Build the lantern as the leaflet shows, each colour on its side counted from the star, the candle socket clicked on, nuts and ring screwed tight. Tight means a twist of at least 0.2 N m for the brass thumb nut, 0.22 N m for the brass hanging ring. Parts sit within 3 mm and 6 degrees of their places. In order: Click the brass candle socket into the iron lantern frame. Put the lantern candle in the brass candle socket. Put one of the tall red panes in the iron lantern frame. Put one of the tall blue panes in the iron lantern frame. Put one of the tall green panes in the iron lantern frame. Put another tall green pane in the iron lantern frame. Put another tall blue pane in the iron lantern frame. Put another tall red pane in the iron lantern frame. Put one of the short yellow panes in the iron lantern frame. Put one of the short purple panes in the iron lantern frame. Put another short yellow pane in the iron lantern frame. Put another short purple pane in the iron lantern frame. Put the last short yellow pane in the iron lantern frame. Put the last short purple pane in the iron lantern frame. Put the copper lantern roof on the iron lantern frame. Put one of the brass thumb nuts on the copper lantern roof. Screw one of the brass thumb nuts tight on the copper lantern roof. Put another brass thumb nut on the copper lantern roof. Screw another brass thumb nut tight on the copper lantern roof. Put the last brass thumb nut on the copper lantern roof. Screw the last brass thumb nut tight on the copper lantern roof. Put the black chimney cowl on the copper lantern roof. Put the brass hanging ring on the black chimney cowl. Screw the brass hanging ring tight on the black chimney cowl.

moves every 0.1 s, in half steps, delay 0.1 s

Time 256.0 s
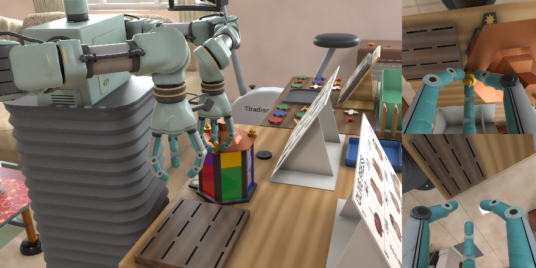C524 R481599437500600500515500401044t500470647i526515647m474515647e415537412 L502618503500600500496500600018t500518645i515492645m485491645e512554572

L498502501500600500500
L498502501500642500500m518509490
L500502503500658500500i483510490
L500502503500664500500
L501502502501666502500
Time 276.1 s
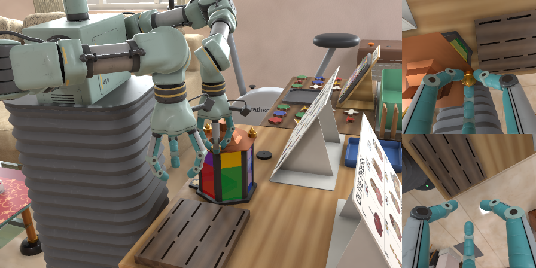C524 R481599437500600500515500401044t500470647i526515647m474515647e415537412 L502618503500600500477500403019t500518645i515491645m485491645e508536569

L498496501498664501500i487511492m515508492
L498496501498664501500
L498496501498664501500
L497496500500664500500
L497496500500666500500t500489495m516508491
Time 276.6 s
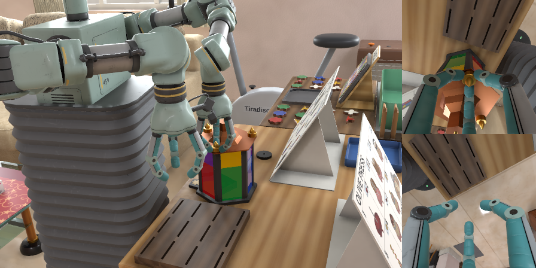C524 R481599437500600500515500401044t500470647i526515647m474515647e415537412 L502618503500600500401500489019t500518646i514491645m484493645e507534569

L498496501500658500500t500491496i490508494m513505493
L498496501498616501500t500497499i497503498m505502498
L498496501500566500500t500501500i501500500m499500500
Lt500502500i502499500m498499500
L497496502500508500500i502499500
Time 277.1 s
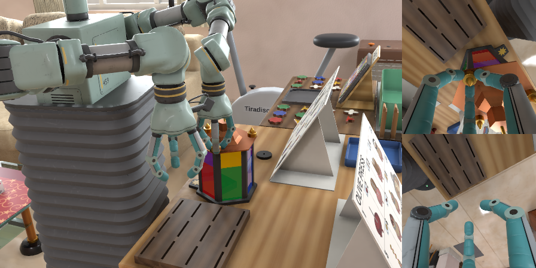C524 R481599437500600500515500401044t500470647i526515647m474515647e415537412 L502618502500600500418500558022t500520646i515490645m482492646e507534568

hold
L498494504500492500500
L498486504500450500500
L498476504500402500500
L500476503499362498500
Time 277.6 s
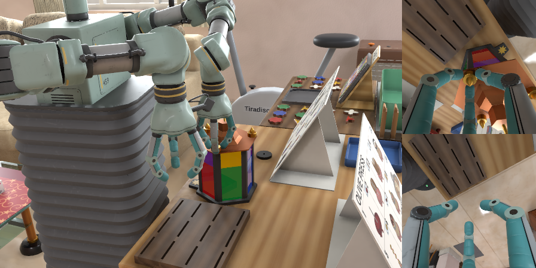C524 R481599437500600500515500401044t500470647i526515647m474515647e415537412 L502617502500600500409500541025t500521646i517490645m481491645e507533568

L500484503499344498500i501500500m500499500
L498492504499338498500t500501501i502499501m499498501
L497496502500336500500t500502501i503499501
L497498502500336500500
L497498502500336500500
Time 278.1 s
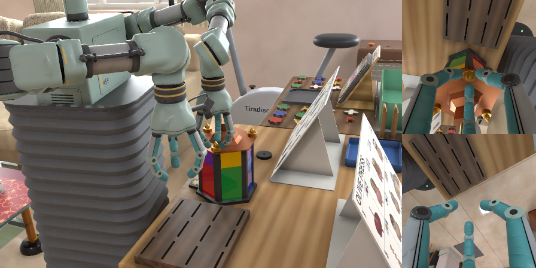C524 R481599437500600500515500401044t500470647i526515647m474515647e415537412 L502615502500600500415500448028t500522647i519489646m481489646e507532569

L497498502499336498500t500501500m499499500
L498498504499336498500
L500498503499336498500
L500498503500336500500
L500498503500334500500
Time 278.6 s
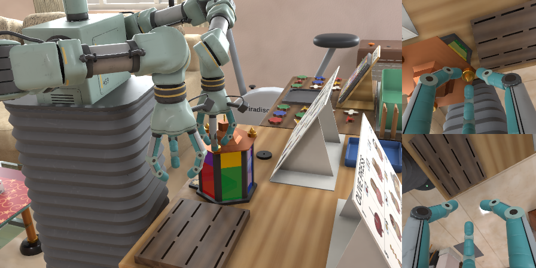C524 R481599437500600500515500401044t500470647i526515647m474515647e415537412 L502615502500600500509500400030t500523647i520489646m480489646e507534569

L498498504500334500500
L497498502500334500500
L497496502500336500500
L497496502500336500500
L500496503499336498500e506520501
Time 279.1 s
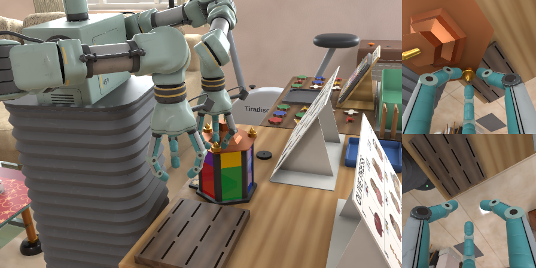C524 R481599437500600500515500401044t500470647i526515647m474515647e415537412 L502615502500600500594500466030t500523647i520489646m480489646e508535570

L500498503499336498500
L500498503500336500500
L497502502500336500500
L497506502500334500500
L497512502500334500500
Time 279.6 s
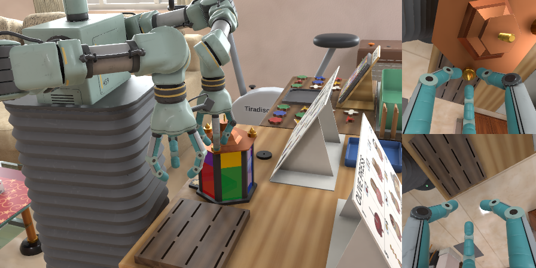C524 R481599437500600500515500401044t500470647i526515647m474515647e415537412 L502615502500600500572500570030t500523647i520489646m480489646e509539571

L497516502500344500500t500495500i497502500m503502500
L500514503500386500500i496502500m504502500
L500506503500434500500
Lt500496498i495503498m505503498
L497498502500500500500t500492496i491505495m509505495
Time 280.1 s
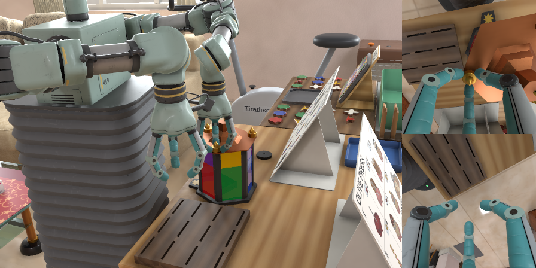C524 R481599437500600500515500401044t500470647i526515647m474515647e415537412 L502618503500600500496500600022t500520647i517490646m484491646e510543571

L497498502500544500500
L498498501500592500500t500490496i489506495m510506495
L498496501500628500500t500489496i489507495m511506495
L498496501500646500500t500490497i491507496m510504496
L498498501500650500500t500489495i489508494m511505495
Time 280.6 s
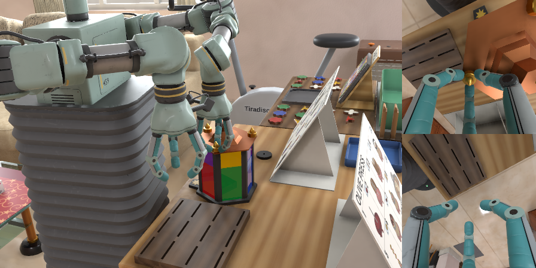C524 R481599437500600500515500401044t500470647i526515647m474515647e415537412 L502618503500600501550499586020t500519647i515491646m484492645e509541570

L498498501498652501500
L498498501498652501500t500490495i490507494m510505495
L498498501498652501500t500492496i491507495m509504496
L498498501500654500500t500492497m508503497
L498498501500654500500
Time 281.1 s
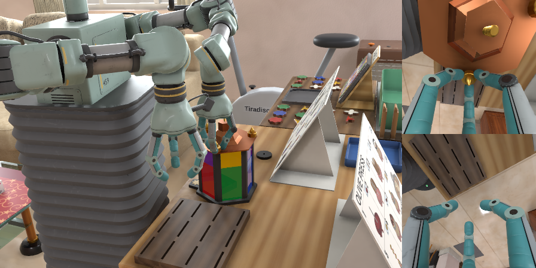C524 R481599437500600500515500401044t500470647i526515647m474515647e415537412 L502618502500600500599500511020t500518646i516491646m485491645e509538570

L498498501500654500500i490507495m508504496
L498498501498652501500
L498498501498652501500t500493497i491507496
L498498501498652501500t500494497i492507496m507504497
L498498501500654500500m506504497
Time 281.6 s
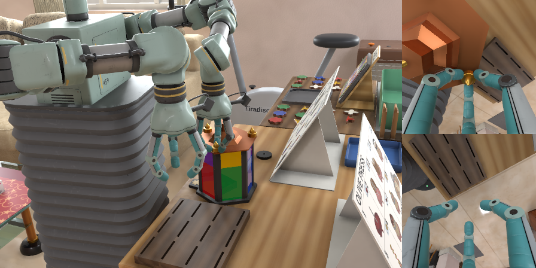C524 R481599437500600500515500401044t500470647i526515647m474515647e415537412 L502618502500600500551500414020t500518646i516490646m485490646e508536569

L498498501500654500500t500495498i493507496
L498498501500654500500
L498498501498654501500i492507496m507504497
L498498501498654501500
L498498501498652501500
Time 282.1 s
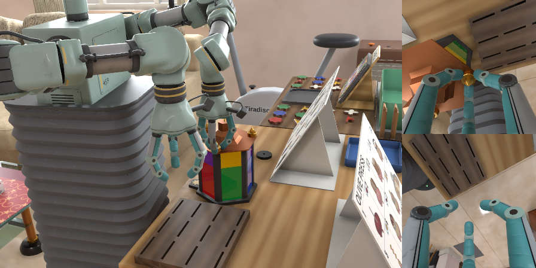C524 R481599437500600500515500401044t500470647i526515647m474515647e415537412 L502618503500600500451500413020t500518646i515490646m484490646e507535569

L498498501500652500500
L498498501500652500500
L498498501500654500500i495507497m508503497
L498498501500646500500t500495498m508502497
L498498501498608501500i496506497m507502497
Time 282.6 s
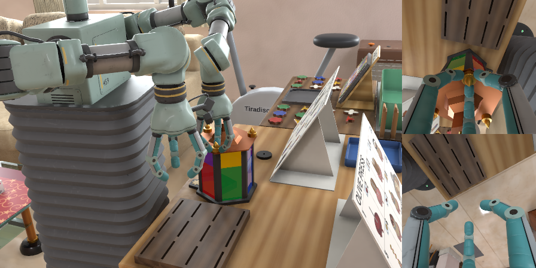C524 R481599437500600500515500401044t500470647i526515647m474515647e415537412 L502618502500600501401500488020t500518646i515490646m483492646e507534568

Lt500496499i497506498m507500498
Lm509498497
L500498503500508500500t500496498
Lt500497499i499505499m507498498
hold
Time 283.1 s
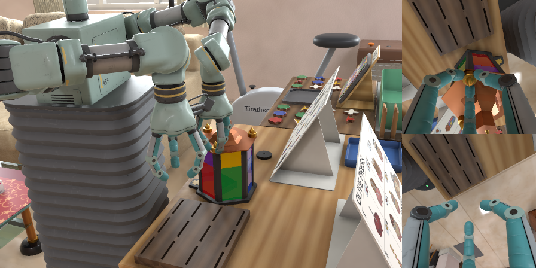C524 R481599437500600500515500401044t500470647i526515647m474515647e415537412 L502618502500600500403499524021t500518647i515491646m482492646e507534568

Lt500496498i498505498m508499497
L500498503499508498500i497505498m509499497
L500498503499520498500m508499497
L500498503500532500500t500495498i496505498m510500497
L498498501500538500500t500493497i494506496m512501495
